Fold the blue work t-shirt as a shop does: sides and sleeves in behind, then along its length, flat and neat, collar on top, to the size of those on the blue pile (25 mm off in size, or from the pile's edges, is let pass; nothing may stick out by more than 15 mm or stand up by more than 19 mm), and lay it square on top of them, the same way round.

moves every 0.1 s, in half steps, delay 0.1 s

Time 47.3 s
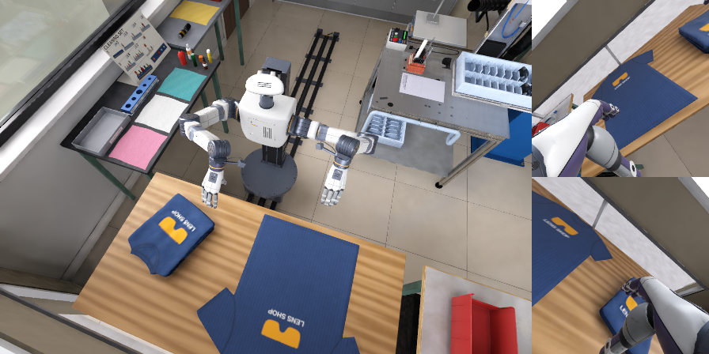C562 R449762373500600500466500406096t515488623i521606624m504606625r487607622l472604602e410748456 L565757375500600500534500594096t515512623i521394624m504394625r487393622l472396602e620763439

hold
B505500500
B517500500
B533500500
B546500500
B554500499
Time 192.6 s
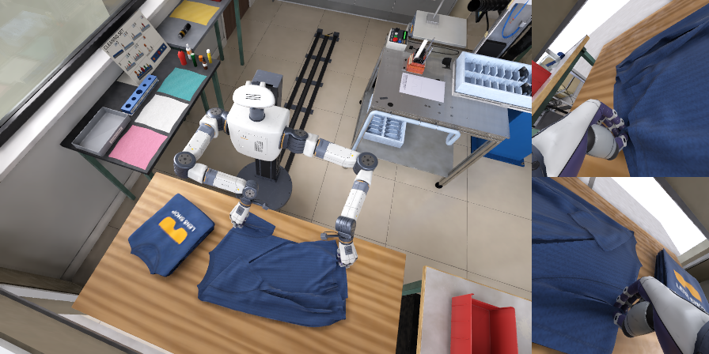C562 R470827362500600500441500419002t516542622i521558625m504560624r488555622l472557609e407760408 L588827316500600500477500597000t516456621i521442625m504442624r488445622l472443609e618774416

Rt501510496m500496499l500499500
Ri500492497
R498502500r500499500 L502502500
R500500500500500500500i500491497 L502500500
R500496500 L502496500500502498500i499508498
R500492500 L504490501498504498500
R500486500498498502500t500511496 L504484501r500501500
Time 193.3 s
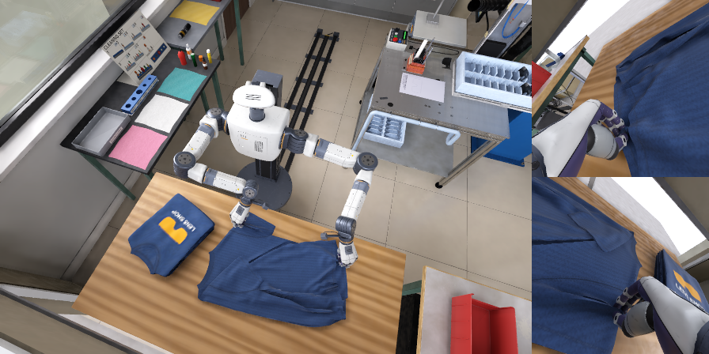C562 R470826362500600500441500419001t516542622i521557625m504558624r488554622l472556609e407760408 L588827316500600500478500598000t516456622i521442625m505443624r488445622l472443609e618774416

R500482500 L506480501498504500500t500491497i500508497
R500476500498498500500l500499500 L506476499498504500500
R500474500498498500500m501497499r500499500 L508474501498506500500l500501500
R500472500 L506472501498506500500
R500470500498498502500e499476506 L506470499498506500500t500491496m500503499
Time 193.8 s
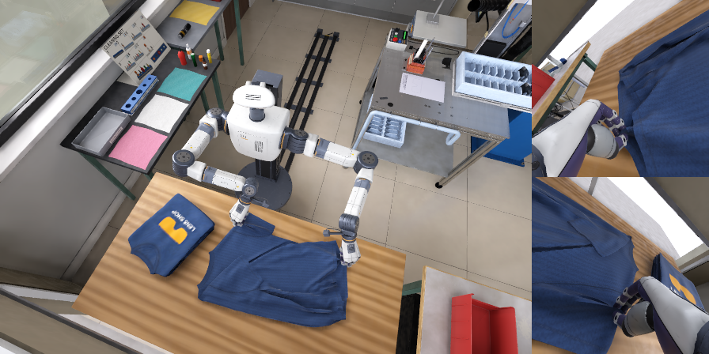C562 R470821362499600498443498418001t516542622i521557625m504558624r488553622l472555609e407757409 L590821316500600498482502598000t516456622i521442625m505443624r488446622l472444609e619774418

R500468498498498502500 L506468499498506498500
R500468498498496502500 L508468499498506498500
R500468500496496503500 L508466499496506501500
R500464500494496503500 L508464497494508501500
R500464500494496503500 L506464499494510499500
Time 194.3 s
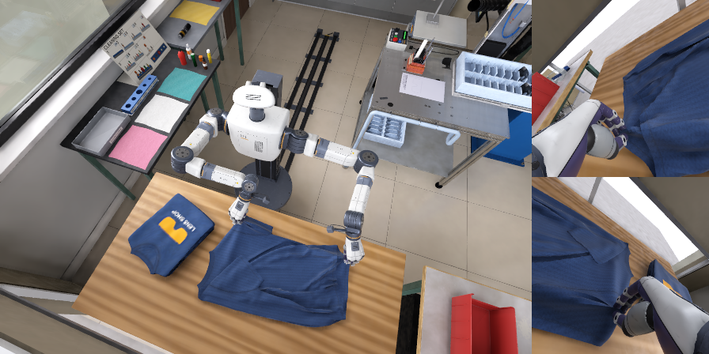C562 R469812362497600495445494417001t516542622i521557625m504558624r488553622l472555609e407751411 L592812316500600495488505599000t516456622i521442625m504443624r488446622l472444609e620775419

R500464498494496503500 L508464499494508499500
R500462498494496503500 L508462497494508501500
R502460498494496503500 L508460497492508501500
R502458498494496503500e500472510 L508458497492510501500
R502458498494496503500e500470512 L508458499494510499500
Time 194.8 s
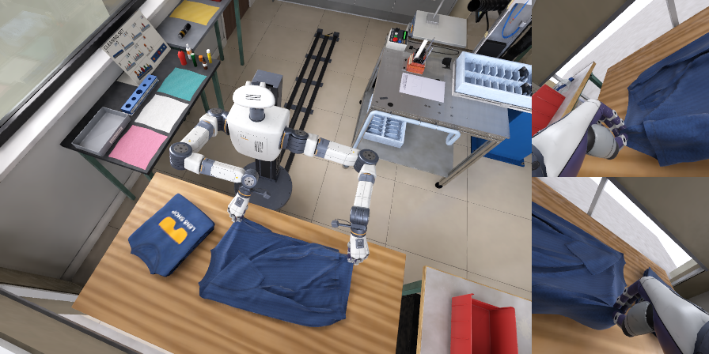C562 R470803361495599491448489415000t516542622i521557625m504558624r488553622l472555609e406747412 L593803315500599489495511599000t516456622i521442625m504443624r488446622l472444609e620775421

R500458498494496503500 L508458497494508499500
R499456496494496503500 L508456497494508501500
R499454496494496503500 L507454495494508501500
R501452496494494503500 L508452497494508499500
R503452495494494503500 L508452497494508499500
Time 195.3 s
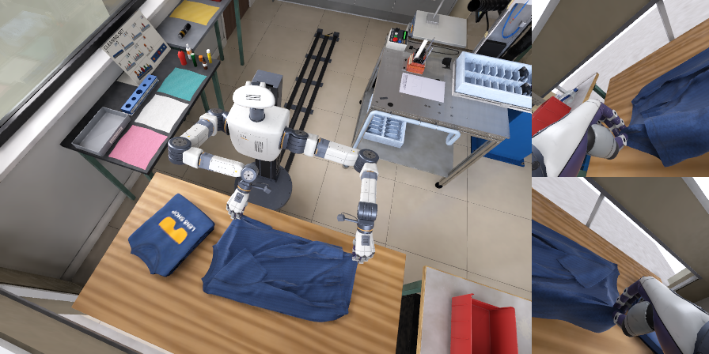C562 R469791360493599486452484414000t517542622i521557625m504558624r488553622l472555609e406741415 L595792314498599484503516599000t516456622i521442625m504443624r488446622l472444609e620775421

R501450496494496503500 L507450495494510501500
R501450496494496503500t500511496 L507450495494510501500
R501448494494496503500e504472514 L507448495494508501500
R501448494494496503500 L507448495494508499500
R501450496494496503500m500496499 L507450495494508499500
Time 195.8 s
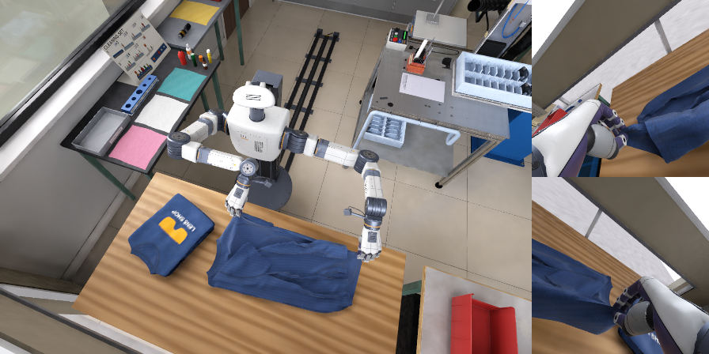C562 R470779359491598481456479413000t517542622i521557625m504558625r488553622l472555609e407735418 L597779313497598479511521597000t516456622i521442625m504443624r488446622l472444609e619773419

R499456496496496503500i499490497 L507456495494506501500
R499464496496498503500 L505462495494506501500
R499470496496498503500r500499500l500499500 L503470495
R502478498t500512495m500496498 L504478497498504500500
R500484498i500490496e500496502 L502486498e498488498
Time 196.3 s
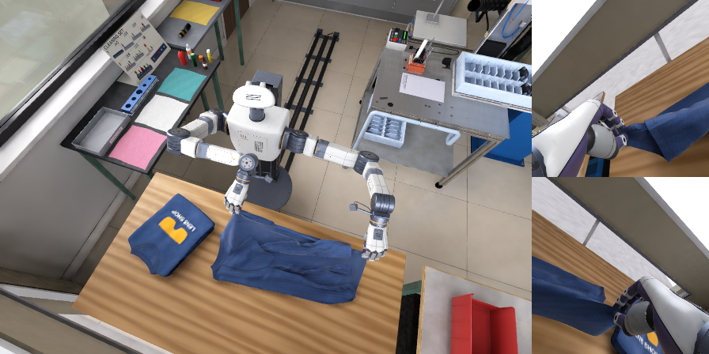C562 R470769357489597477458475413000t517542623i521557626m504558625r488552622l472554609e407731420 L598769311496597475516525595000t516456622i521442625m504443624r488446622l472444609e618770416

Re501494504 L500492498
R500498500i499490496 L500494500
hold
hold
hold
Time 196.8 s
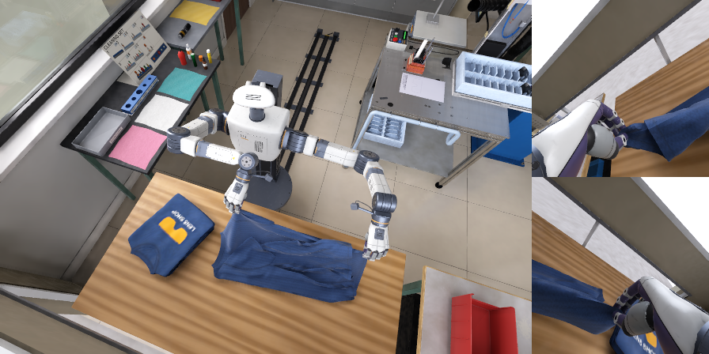C562 R470767357489597477458474413000t516542623i521557626m504557625r488552622l472554609e408729421 L598767311495597475517526595000t516456622i521442625m504443624r488446622l472444609e618769415

hold
L500500500
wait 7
R500496500 L500496500
R500490500e498492500 L500492500e500492502
R500484500e498484500 L500484500e500484502
R500478500e498476500 L500478502e500478502
R498472500e498470500 L500472502e500472502
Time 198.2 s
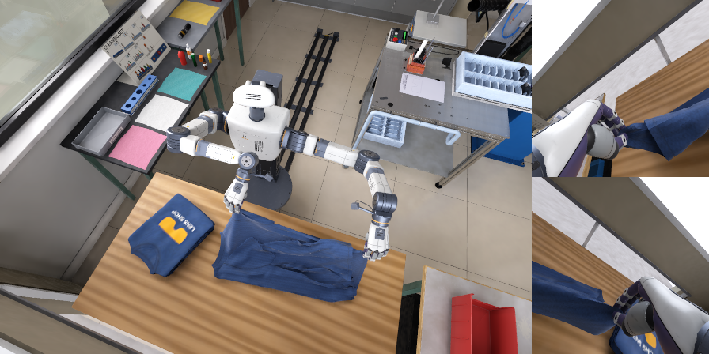C562 R470766357489597477459474413000t516542623i521557626m504557625r488552622l472554609e408728421 L598766311495597475517526595000t516456622i521442625m504443624r488446622l472444609e618767415

R500464500e498464500 L500466500e500464500
R500458500e498458500 L500458500e500458500
R500454502e500454500 L500452500e500454500
R500446502e500450502 L500444500e500450498
R500444500e500450502 L500442500e497450496
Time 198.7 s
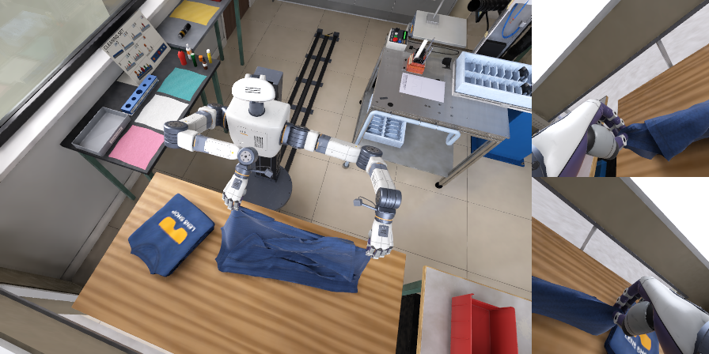C562 R470755357489597477459474413000t516542623i521557626m504557625r488552622l472554609e408716421 L598755311495597475517526595000t516456622i521442625m504443624r488446622l472444609e618755415

R500446500e500452502 L500446500e500452498
R500450500e500454502 L500452500e500454500
R500458500e498458500 L500458500e500458502
R500458500e498458500 L500458500e500458502
R498458500e498458500 L500458500e500458502
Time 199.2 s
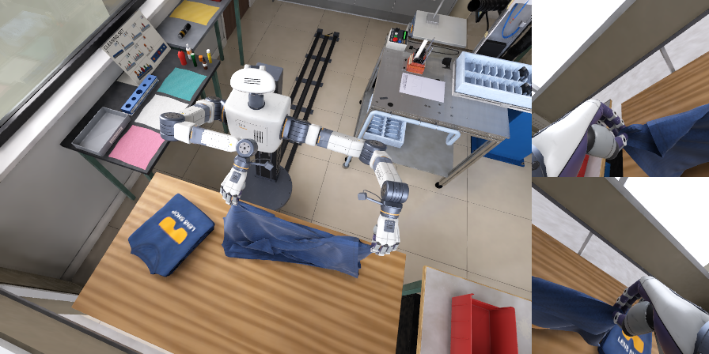C562 R470742357489597477459474413000t516542623i521557626m504557625r488552622l472554609e408704421 L598742311495597475517526595000t516456622i521442625m504443624r488446622l472444609e618743415

R498456500e498456500 L500456500e500458502
R500454500e498454500 L500454500e500456500
R500454500e500454500 L500454502e500454502
R500456500e500456500 L500456502e500456502
R500454500e500456500 L500452500e500456500
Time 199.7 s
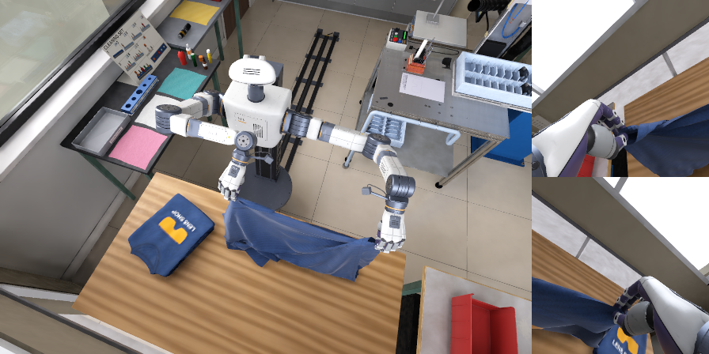C562 R470732357489597477459474413000t516542623i521557626m504557625r488552622l472554609e408695421 L598732311495597475517526595000t516456622i521442625m504443624r488446622l472444609e618734415

R500454502e500456500 L500456500e500456500
R500456500e500456500 L500456500e500456500
R500460500e498456500 L500458500e500458502
R500456500e498454500 L502454500e500456500
R500454502e498454500 L500454500e500454502
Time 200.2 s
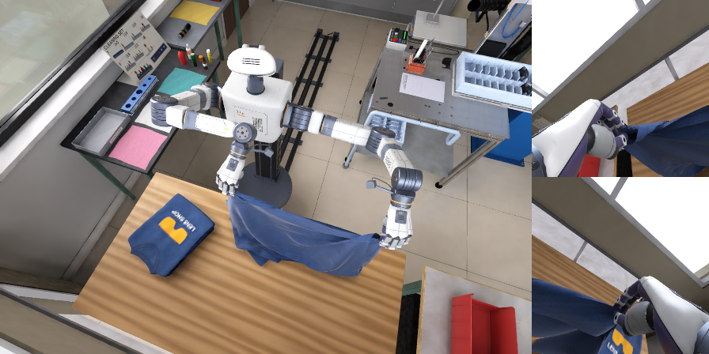C562 R470721357489597477459474413000t516542623i521557626m504557625r488552622l472554609e408684421 L598721311495597475517526595000t516456622i521442625m504443624r488446622l472444609e618723415

R500452500e500454500 L500452500e500454500
R500454500e500454500 L500454500e500454502
R500452500e500452502 L500454500e500454500
R500456500e498456500 L500454500e500456502
R500454500e498456500 L500454500e500456500
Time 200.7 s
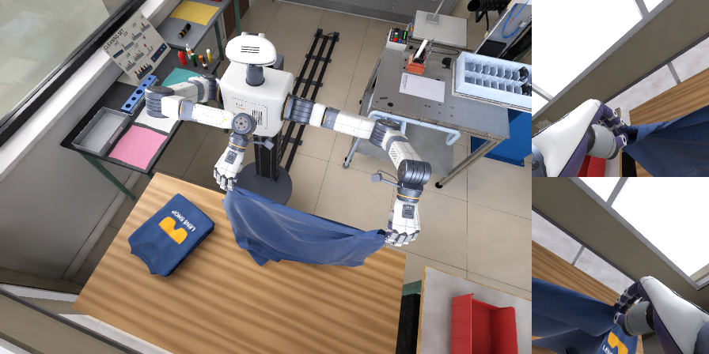C562 R470709357489597477459474413000t516542623i521557626m504557625r488552622l472554609e408672421 L598709311495597475517526595000t516456622i521442625m504443624r488446622l472444609e618711415

R500456500e498456500 L500456500e500456502
R498454500e498454502 L500454500e500456500
R500456502e498456500 L500456502e500458502
R500456502e498456500 L500456502e500456502
R500456500e500456500 L500456500e500456502
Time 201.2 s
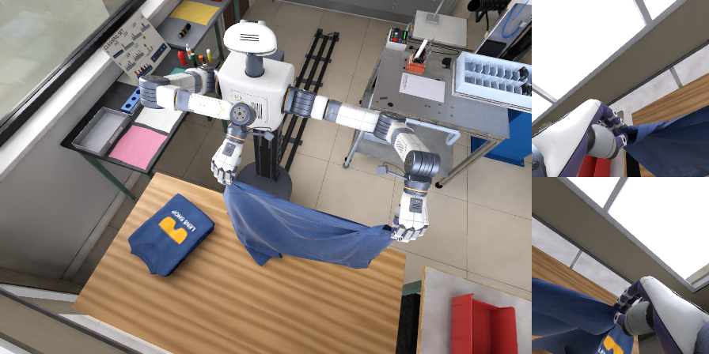C562 R470698357489597477459474413000t516542623i521557626m504557625r488552622l472554609e408661421 L598698311495597475517526595000t516456622i521442625m504443624r488446622l472444609e618700415

R500456500e500456500 L500454500e500456500
R500454500e500454500 L500454500e500456500
R500452500e500452500 L500452500e500454500
R500454500e498454500 L500456500e500454502
R500454500e498454500 L500454500e500454502
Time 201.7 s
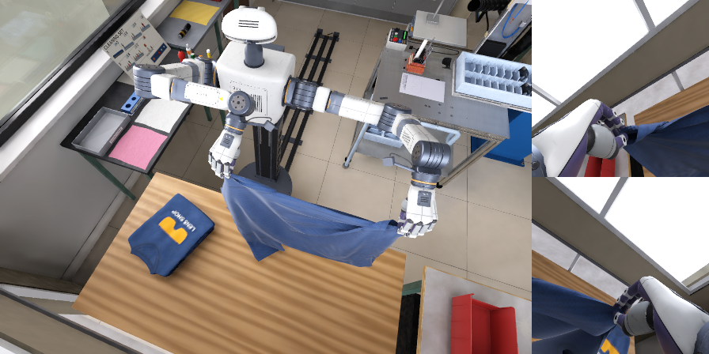C562 R470686357489597477459474413000t516542623i521557626m504557625r488552622l472554609e408649421 L598686311495597475517526595000t516456622i521442625m504443624r488446622l472444609e618688415

R500454500e498454500 L500452500e500454500
R500452502e498454500 L500452500e500454500
R500454502e498454500 L500456500e500456502
R498458500e498454500 L500458500e503456504
R498464500e498456498 L500464502e503458506
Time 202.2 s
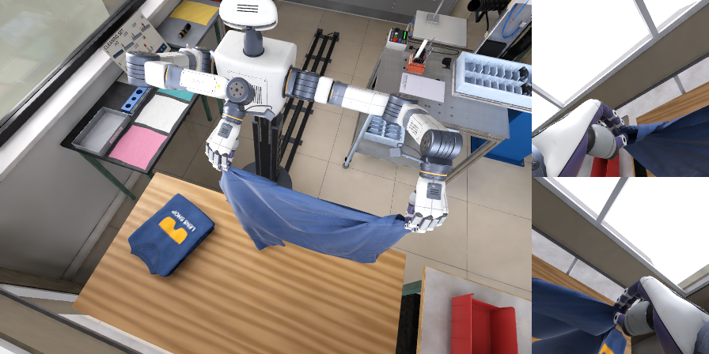C562 R470674357489597477459474413000t516542623i521557626m504557625r488552622l472554609e408637421 L598674311495597475517526595000t516456622i521442625m504443624r488446622l472444609e618676415

R500472500e498466498 L500472502e503468504
R500480500e500476500 L500480500e500478502
R500486500e500486502 L500486500e500486500
hold
hold
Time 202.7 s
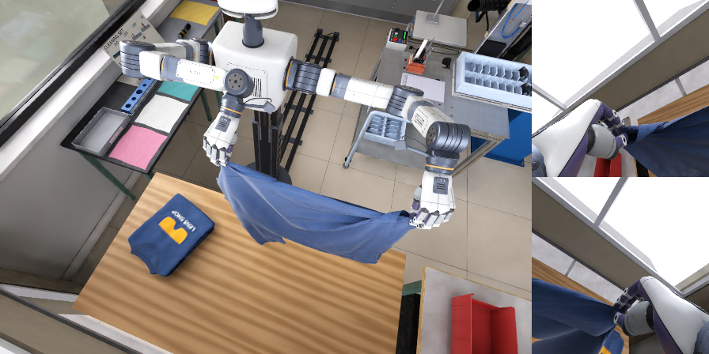C562 R470668357489597477459474413000t516542623i521557626m504557625r488552622l472554609e408630421 L598668311495597475517526595000t516456622i521442625m504443624r488446622l472444609e618669416

L500498500
hold
hold
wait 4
R500498500 L500498498
R500496498498498500500 L499496496498500500500
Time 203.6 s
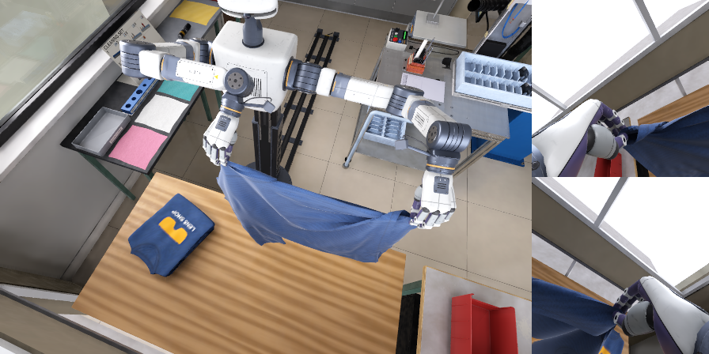C562 R470667357489597477459474413000t516542623i521557626m504557625r488552622l472554609e408629421 L598668311495597475517526595000t516456622i521442625m504443624r488446622l472444609e618669416

R499492494 L499492494
R496490490496498503500 L499490492496498501500
R494486485494498503500 L498486488494498501500
R493484481494496503500 L497484484494498499500
R490480477494496501500 L495482481492498499500
